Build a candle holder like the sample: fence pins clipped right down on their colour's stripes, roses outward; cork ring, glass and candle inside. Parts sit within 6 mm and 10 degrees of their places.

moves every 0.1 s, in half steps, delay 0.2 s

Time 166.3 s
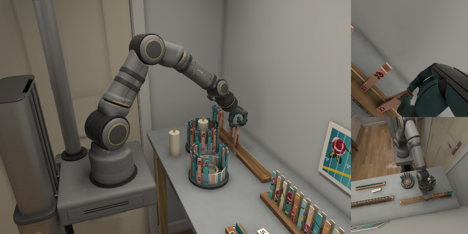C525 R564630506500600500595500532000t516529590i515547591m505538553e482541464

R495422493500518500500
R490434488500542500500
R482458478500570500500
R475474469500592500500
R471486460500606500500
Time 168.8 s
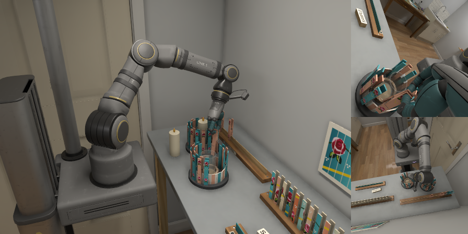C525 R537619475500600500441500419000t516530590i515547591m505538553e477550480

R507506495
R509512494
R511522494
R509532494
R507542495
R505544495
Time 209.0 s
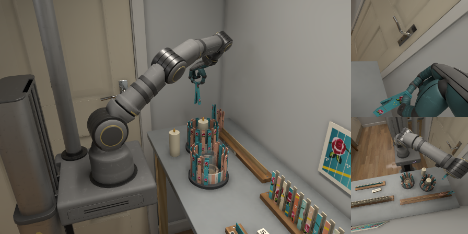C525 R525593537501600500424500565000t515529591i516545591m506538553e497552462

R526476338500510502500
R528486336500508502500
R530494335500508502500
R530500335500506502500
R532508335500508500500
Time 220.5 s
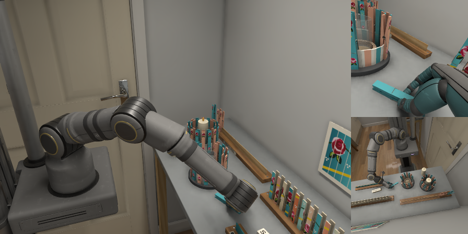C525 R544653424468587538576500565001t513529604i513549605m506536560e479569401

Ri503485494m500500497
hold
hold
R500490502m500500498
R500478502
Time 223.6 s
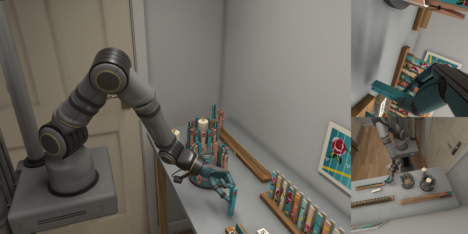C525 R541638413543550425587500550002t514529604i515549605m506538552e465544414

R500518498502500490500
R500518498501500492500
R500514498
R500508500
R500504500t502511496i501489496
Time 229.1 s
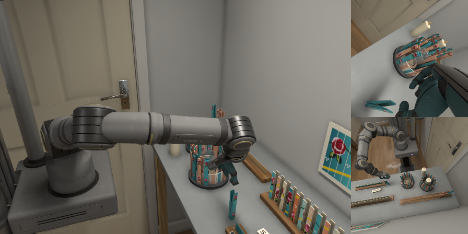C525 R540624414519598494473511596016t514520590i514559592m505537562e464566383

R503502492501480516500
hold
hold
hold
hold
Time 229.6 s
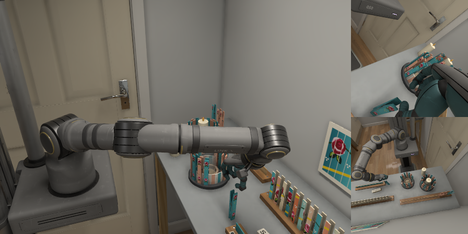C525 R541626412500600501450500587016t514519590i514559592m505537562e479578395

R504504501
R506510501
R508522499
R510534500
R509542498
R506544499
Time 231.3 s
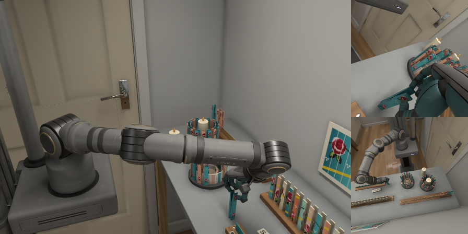C525 R543636411500600500450500587012t514521590i515557592m505537562e481583397

Rt500501500i500495500
Rt500502500i500495500
Rt500500499i500498498
Rt500506497i501493496m500500498
Rt501512494i502488493m500500497
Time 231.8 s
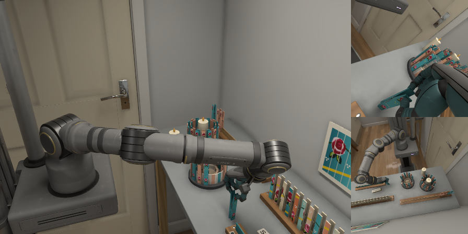C525 R543636411500600500450500587006t514524591i515551592m505537562e481583397

Rt502514494i503487493
Rt502514494i503486492m500500497
Rt502515493
Ri503487492m500500497
Ri503487493
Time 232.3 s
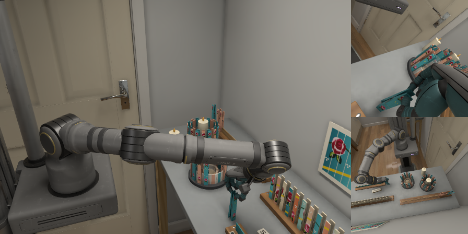C525 R543636411500600500450500587003t515527590i515548591m505537558e481583397

hold
Rt501514493i503487492m500500498
hold
hold
R500480500m500501498
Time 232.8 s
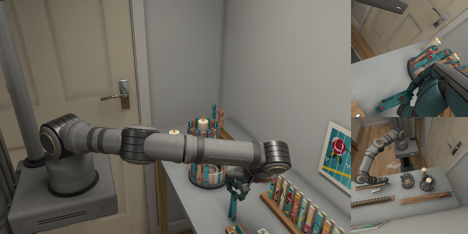C525 R543636411500600500450500587001t515528590i515547591m505537555e481583397

R499460504500498500500
R499438526
R498428555
R493430596500498500500
R485438629500498500500
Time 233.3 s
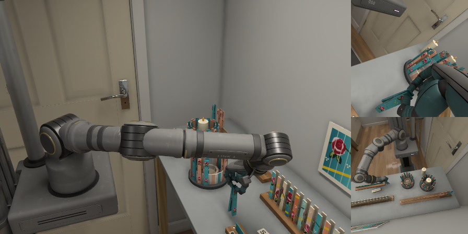C525 R543629413500600500450500586001t515528590i515547591m505538553e481581398

R474454652500496500500e490454510
R468468653
R469484626
R475496591
R485502550
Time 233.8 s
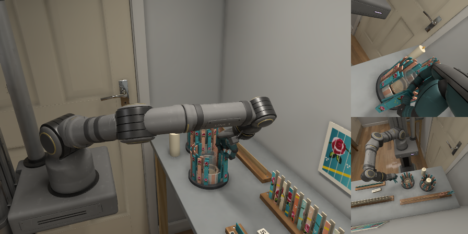C525 R539619440500600499448501585001t515528590i515547591m505538553e480571400

hold
hold
R500500500
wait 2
R504504499500498500500
R510510500
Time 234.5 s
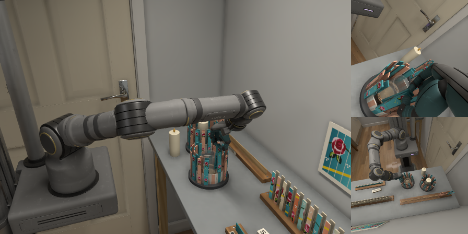C525 R537619449500600500448500585001t515528590i515547591m505538553e479569402

R512522502
R509530504
R506540503
R504544503
R502544502
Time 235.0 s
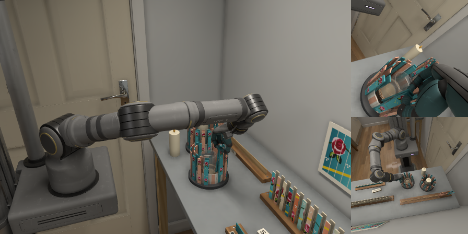C525 R538623449500600500447500585001t515528590i515547591m505538553e481571403

R500540502
R500530500
R500520500
hold
hold
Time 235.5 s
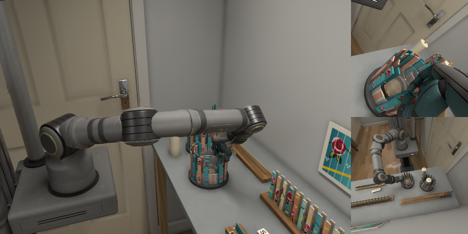C525 R539631449500600500447500585001t515528590i515547591m505538553e482574403

hold
R500500500
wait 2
Rt500507496i501493496
Rt500499500i500499500
Ri500501500
Rt500500499i500500499
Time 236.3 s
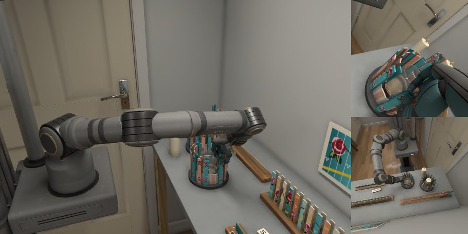C525 R539632449500600500447500585002t515528590i515547591m505538553e482575403

Rt500499500i500500499
R500498498t500498500i500501499
R500484498t500492500i499508499m500499504
R500468500500502500500t499492501i499510499m500499506
R498452510500510502500t499496500i499508499m500499507
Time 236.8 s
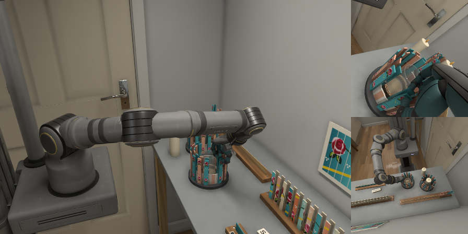C525 R538632449500600500447500585008t515525590i515552592m505538553e482575403

R498444524500520502500i500502500m500500505
R494440558500540500500m500500504
R490440590500556500500t500501500e472444495
R480448618500570500500e467434500
R476454634500576500500e465428512
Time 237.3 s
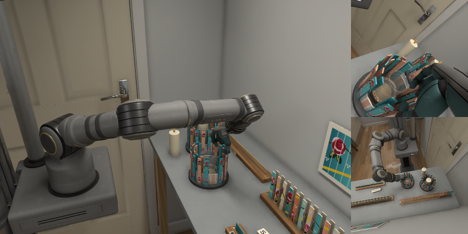C525 R538622454500600500459500591016t514519591i514560591m505536561e480570403

R470464643502578500500
R467470646502578500500
R465478648502578498500
R465484648500578498500
R465490648500576498500
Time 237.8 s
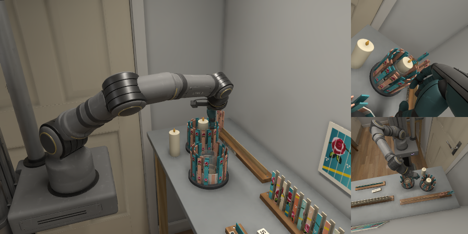C525 R533614482499600499511501599015t514520591i514559591m505536562e474555407

R464494650500576498500
R466498650502574498500
R466502652502574498500
R468504653503574496500
R468508653501572496500
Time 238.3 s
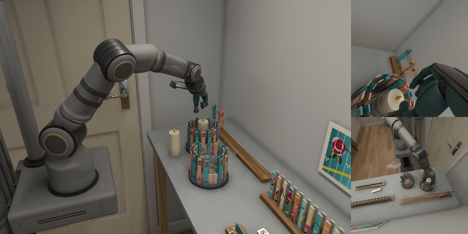C525 R526613512498600498560502580015t514520591i514559591m505536562e465541431

R469512647501568496500e474556642
R473516637501562496500
R478514610501550496500
R483512580501536496500
R490506545
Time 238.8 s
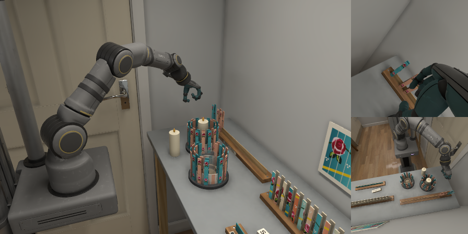C525 R519615542498600500590502543015t514520591i514559591m505536562e458548460

hold
hold
hold
R500500498500500500500
hold
B504500500
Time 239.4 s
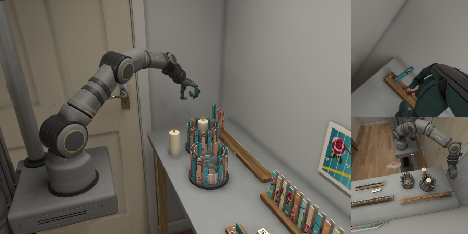C525 R518617550500600500595500532015t514520591i514559591m505536562e457557471

B516500500
B533500500
R508502499 B547500500
B554499500
B553499500
B545499500
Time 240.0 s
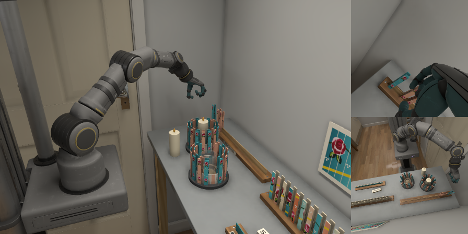C525 R528617553500600500595500532015t514520591i514559591m505536562e468557474

B531500500
hold
hold
hold
hold
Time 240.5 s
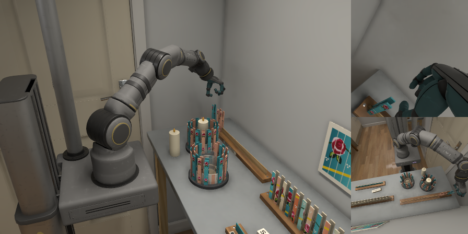C525 R548617559499600500595501532015t514520591i514559591m505536562e486556480

hold
hold
hold
R500518498
R502538498
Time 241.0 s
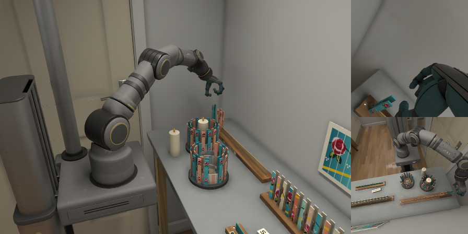C525 R546617559500600500595500532015t514520591i514559591m505536562e485557480

R502558498
R502566498t500502500i500497500
R500560498t500501499i500498499
R500550498t501506498i501494498m500500498
R500530498t500500499i500499500m500501500
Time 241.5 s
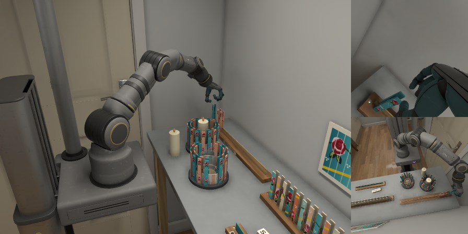C525 R547626559500600500595500532014t514520591i514558591m505536562e486559481

R500516498t501504499i501496499m500500499
Rt500499501i500502501m500500501
R500500498m500500501
Ri499502501
hold
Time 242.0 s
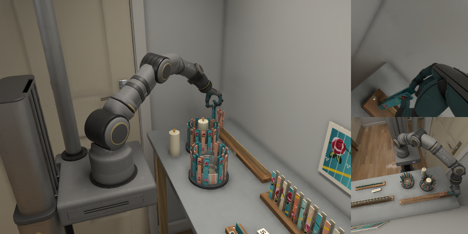C525 R546631559500600500595500532010t514523590i515555591m505536561e486561482

hold
hold
hold
R501496496
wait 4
R500502500t501505500i501495500
hold
Rt500504500
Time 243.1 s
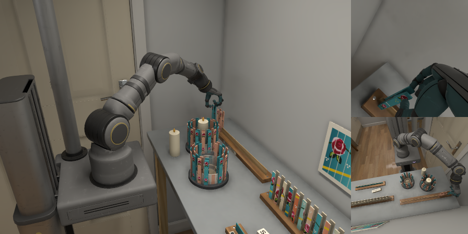C525 R546631559500600500595500532012t514522590i514557591m505537562e486560482

R500500500t500502500i500501500
hold
Rt500501500
Rt500502500
hold
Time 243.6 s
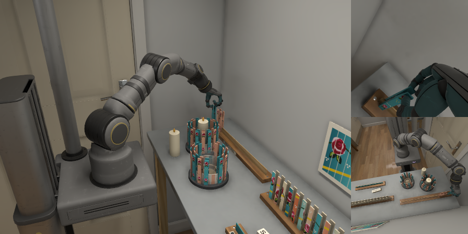C525 R546631559500600500595500532006t515527590i515555592m505537562e486561482

Rt500503500
hold
Rt500503498i500495498m500500499
Rt501508495i502489495m500500497
Rt502512492i503485492
Rm500500497
Rt501513492m500500497
Rt501513493i500488494
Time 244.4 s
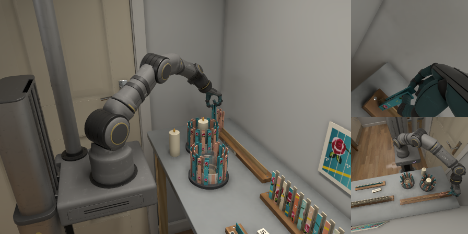C525 R546631559500600500595500532002t515530590i517552591m505537560e486561482

Rm500500497
Ri500487494
Rt502513493i501486493m500500498
Rt502514492m500500498
hold
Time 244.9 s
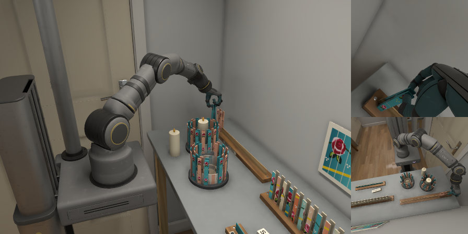C525 R546631559500600500595500532000t515531590i515551591m505537556e486561482

Rt502515491i495488492m500501498
hold
Rt505514491
hold
hold
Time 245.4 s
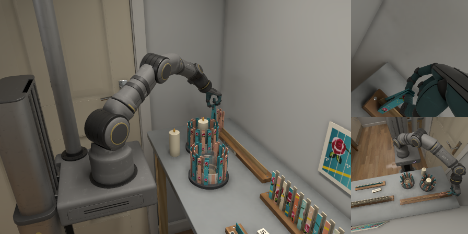C525 R546631559500600500595500532000t513533590i519549591m505538553e486561482

hold
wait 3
R500502498t505514492i500487492
hold
hold
hold
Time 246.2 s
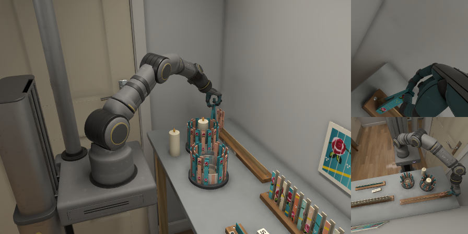C525 R546631559500600500595500532000t514533590i517549591m505538553e486561482

R502486498i502488493
R502466498
R502428498500502500500
R501394496500504500500i498486490
R496366491500514500500
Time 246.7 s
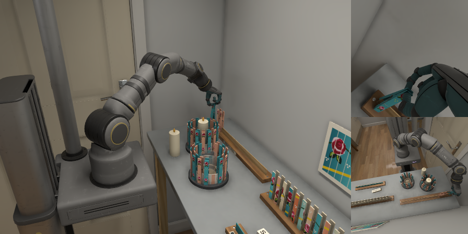C525 R546629559500600500595500532000t516533590i521549592m505538553e486560482

R491354482500526500500t504514492i498485490
R484356465500544500500
R479364445500560500500t500512492i501489493
R474388420500574500500i502490494
R474412400500582500500
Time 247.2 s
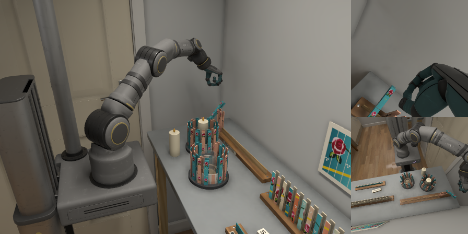C525 R545602556500600500599500516000t517537589i517545589m505538553e483555480

R473440381500586500500
R475460369500588500500t500512492i502489494
R474480363498588502500
R475492359498586502500t500510494i502491495m500500499
R473502357498586502500t499506496i501495497m500501498
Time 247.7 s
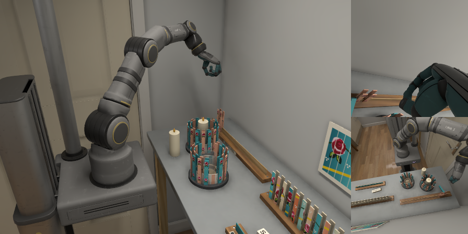C525 R539587535500600501592500460000t517537589i516544590m505538553e476546475

R475508361498582500500t498501499i500499500
R481508401498560500500t498499500i500502501m500501500
R492506444t498499500m500499503
Rm500498504
Rt500501499i500499499m500498504
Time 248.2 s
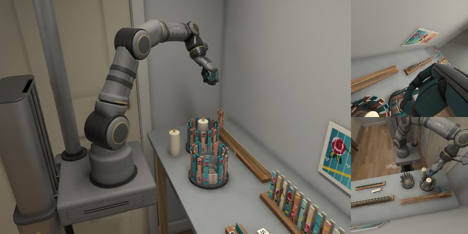C525 R534587510501600501558500419000t515536590i516546591m505539551e472537465

Rt501507496i501493496
R500498498500500500500t501510494i501492495m500500501
Rt501508497i501494500
Rt501495509i498508512m500500502
R502500498t499475516i496529517m500500504
Rt497457513i497541511m500500505
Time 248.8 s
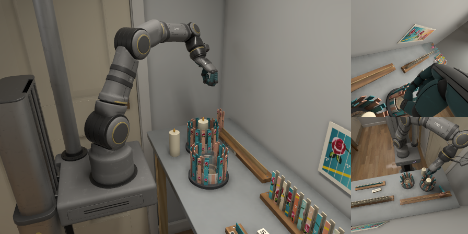C525 R534587509501600500556500417000t515537589i516545590m505537556e472537465

Rt497461506i499535501m500500505
Rt499474498
Rt500488497
hold
hold
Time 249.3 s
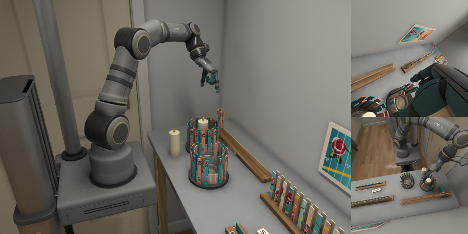C525 R534587509501600500556500417055t513494605i513587604m505536562e472537465

R502504502500492500500t500505501i500498501
R501508508500482502500t500512501i500493501
R501518518498464502500t500516501i500488501
R503526527498446502500t500513500i500489500
R504536533497432504500t500512500i500488500
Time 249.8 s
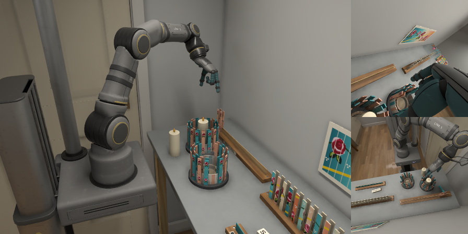C525 R534588509500600500559500419054t513495604i513586605m505536562e471537465

R503538537497426504500t500514500i500487500
R503542539497424504500t500513500i500487500
R503540541497422504500t500502500i500491500
R503542541495422503500t500505499i500494499m500500499
R503542541497420504500t500499500i500499500m499500500
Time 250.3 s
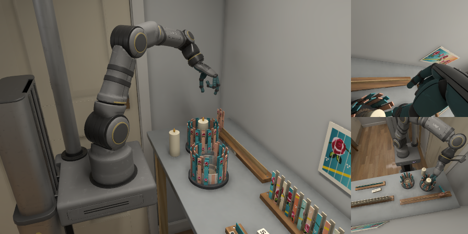C525 R535595516499600497588500452023t513516604i513566605m505536562e469535462

R503542541497420504500t500503500i500497500m500500501
R505540540497422504500t500503500i500497500m500500501
R503540541497422504500t501514497i502486497m500500498
R505542540497422504500t500501500i500499500m500500499
R503542541497420504500t500509498i500492498m500500499
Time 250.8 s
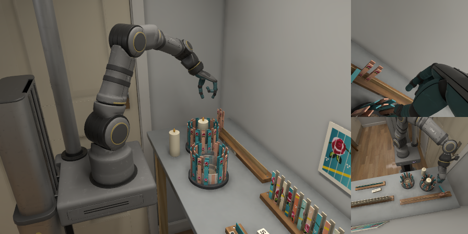C525 R535603525499600493600502507016t513519604i513560605m505536563e470534459

R505540540497420504500t499495502i499506502m500500501
R503540541497420504500
R503540539497420504500
R503542539498420502500t500497500
R505542540498422502500
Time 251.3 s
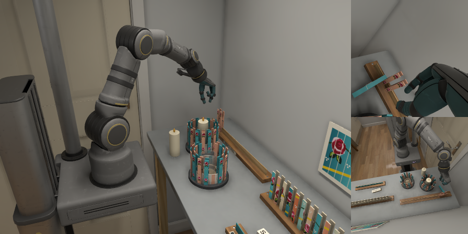C525 R536612533500600490581506559011t513523604i513557605m505536562e475536459

R505542542497422504500
R503540541497422504500
R503540539497420504500
R503540539497420504500
R503540537497422504500
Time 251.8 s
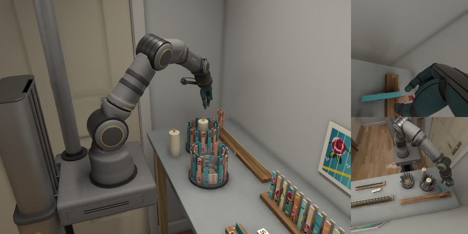C525 R536621542504599488538509592015t513520604i513558606m505536562e490544459

R504538535497428504500
R503530527498442502500
R501522518500458502500
hold
R500504502500490500500
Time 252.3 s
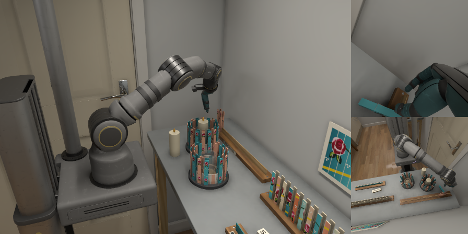C525 R537629550508599489486512598015t513520604i513558606m505536562e503561462

hold
hold
hold
R503506496
R503514492498500500500
R508530487494502497500
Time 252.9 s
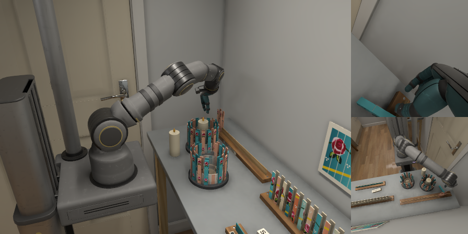C525 R537630551509599490476512596015t513520604i513558606m505536562e505565464

R509542481493502495500
R512550480493502495500
R512552480493502495500
R509552483
R508550487
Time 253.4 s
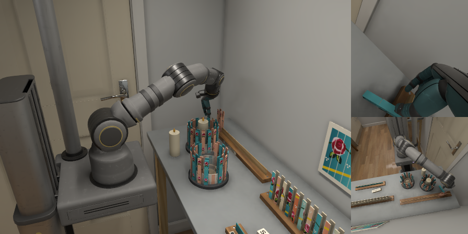C525 R538637549511598486477516596015t513520604i513558606m505536562e505566464

R506542491
R505532493t500503500i499496500
R503518494t500506500i500494500
Ri500494500
R500502498t500505500i501493500
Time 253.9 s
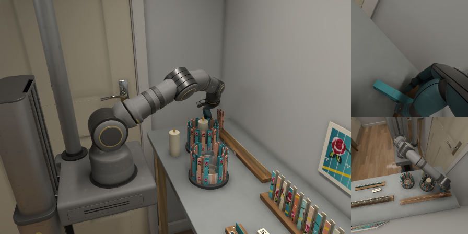C525 R540646547512598484478518596014t513520604i513558606m505536562e507570465

Rt500504500i501494500
Rt500504500i501493500
Rt500503499i500495498
Rt501508497i501490496m500500498
Rt501514495i502486494m500500497
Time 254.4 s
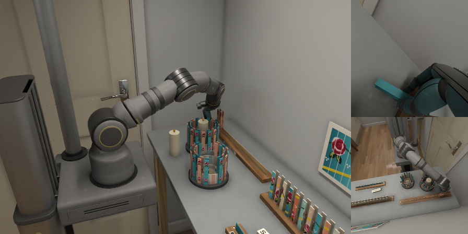C525 R540648546512598484478518596004t513526605i514550606m505536562e507570465

Rt502515494i503486494
Rt502515495i503486494m500500497
hold
Rm500500497
hold
